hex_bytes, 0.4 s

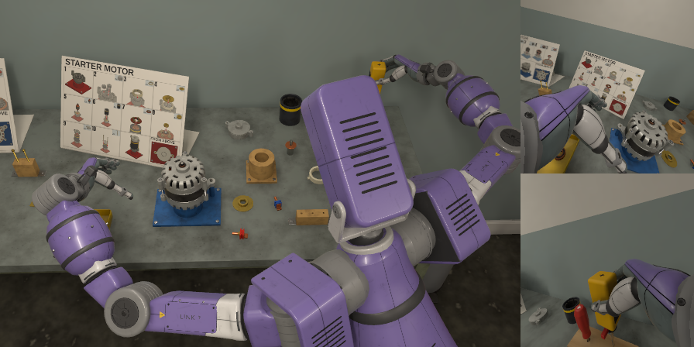R 386 909 1257, -73 68 7, -13 -25 96, 33, tips 28 29 126, 20 80 127, 3 75 128, -13 70 123. L -328 911 823, 62 71 33, 47 0 -88, 96, tips 15 13 123, 21 -105 124, 4 -107 125, -13 -107 122. Base. Camera 1151, 2 73 68, 100 -2 0

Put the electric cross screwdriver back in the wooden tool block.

7BE7EA838800800800D06800800800800800800800800800800800800800800800800800800000800800800800800800800800800800800800800800800
